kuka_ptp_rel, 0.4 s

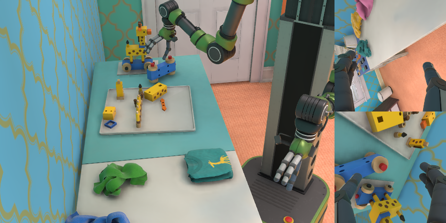R joints 97 11 107 -5 -112 -82, 96 -688 163, 54 -24 -81, 79 -18 58, 114, tips 0 -66 146, 12 65 147, -12 66 146. L joints 0 6 111 0 -109 0, 600 221 178, 75 0 -66, -66 0 -75, 126, tips 0 75 145, 12 -74 147, -12 -74 147. Torso joints 622. Base. Camera 1478 479 1029, -65 -52 -56, -61 79 -4

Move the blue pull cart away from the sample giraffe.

R: PTP_REL {A1 4.34, A2 -5.58, A3 4.77, A4 9.29, A5 2.72, A6 13.59}
R: GRIP(114.5)
